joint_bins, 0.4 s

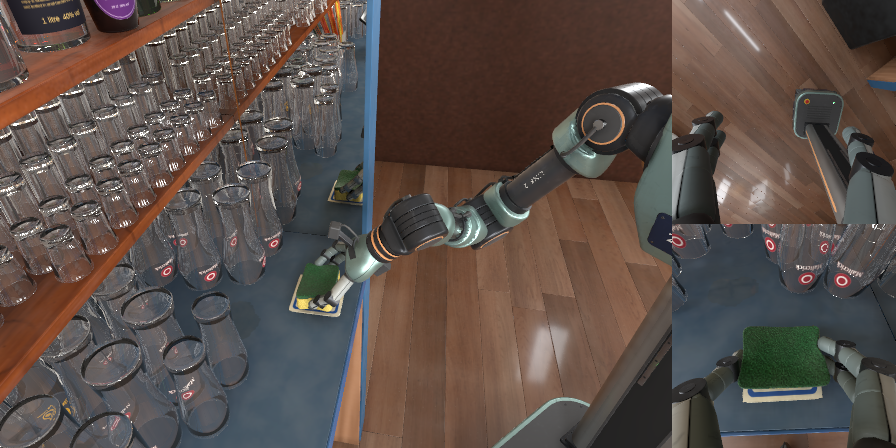R joints 7 29 123 -5 -101 134, 505 -442 33, 46 -52 -72, -69 -72 7, 76, tips 0 -48 145, 12 44 147, -12 46 146. L joints 13 121 139 -59 77 -48, 314 326 188, 0 0 -100, 0 -100 0, 126, tips 0 75 145, 12 -74 147, -12 -74 147. Torso joints 665. Camera 793 62 630, -42 -66 -62, -83 55 -2

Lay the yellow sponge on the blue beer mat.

126 128 128 128 131 130 123 128 128 128 128 128 128 128 128 128 128 129 128 128 128 128 255 128 128 128 128 128 128 128 128 128 128
